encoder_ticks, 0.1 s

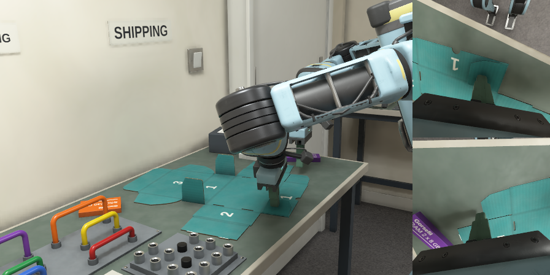R joints 98 49 -105 122 70 -73 78, 372 -198 840, 1 3 -100, 1 100 3, 0. L joints 95 34 -105 115 69 -60 84, 377 70 821, 1 -26 -97, 0 97 -26, 0. Torso joints 459. Base. Camera 104 1054 1265, 41 -87 -26, -91 -42 -4
3162,2604,856,3439,2846,1219,2930,0,3125,2437,855,3352,2836,1370,3009,0,459,0,0,2048

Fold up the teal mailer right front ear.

3181,2614,838,3442,2848,1214,2924,0,3119,2434,851,3344,2831,1376,3007,0,458,0,0,2048
